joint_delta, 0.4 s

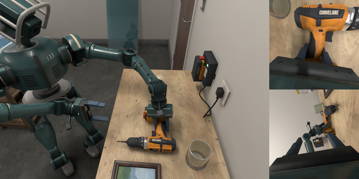R joints 106 11 -123 116 -15 -62 40, 481 121 140, 75 67 -4, -6 1 -100, 86. L joints 83 41 -81 62 82 -73 145, 648 318 26, 31 -9 -95, -79 -58 -20, 43. Torso joints 324. Camera 962 -82 695, -60 47 -65, 64 77 -3

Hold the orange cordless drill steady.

L500499501497502497499523
